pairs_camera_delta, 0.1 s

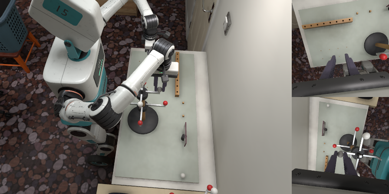R 63 -41 1011, 0 50 87, -100 -7 4, 23. L 23 -223 1264, 0 50 87, -7 87 -50, 36. Base. Camera 1235, 0 -50 -87

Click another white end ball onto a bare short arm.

R: position x=+0 y=+0 z=+1 rotation rx=+0.0 ry=+0.1 rz=-0.1 grip=+21 | L: position x=+0 y=+0 z=+0 | base forward=+0 left=+0 turn_left=+0.0
